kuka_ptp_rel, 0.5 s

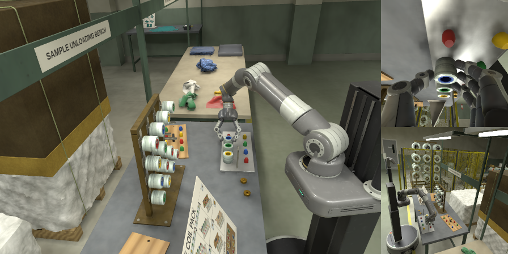R joints 61 62 -21 66 -1 101 75, 298 -528 61, 9 48 -87, -97 23 3, 54, tips 0 -36 176, 30 31 177, 0 41 179, -30 30 177. Torso joints 761. Base. Camera 591 766 902, -5 -87 -50, -99 9 -5

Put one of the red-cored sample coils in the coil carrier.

PTP_REL {A1 -1.10, A2 -11.27, A3 3.41, A4 8.30, A5 -1.75, A6 -1.53, A7 -6.03}
GRIP(66.3)
SET_thumb({thumb_x 0.0, thumb_y -7.2, thumb_z 0.0})
SET_index({index_x 0.0, index_y 10.9, index_z 1.1})
SET_middle({middle_x 0.0, middle_y 1.7, middle_z -1.0})
SET_ring({ring_x 0.0, ring_y 12.1, ring_z 1.1})
